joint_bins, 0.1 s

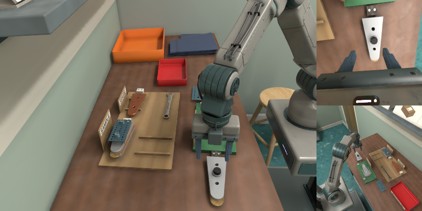R joints -10 29 41 95 -21 63 152, 454 331 105, 0 1 -100, -100 9 0, 63. Torso joints 383. Base. Camera 525 822 617, 11 -81 -58, -99 -8 -7

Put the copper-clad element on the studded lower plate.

136 128 127 127 128 129 118 146 128 128 128 128
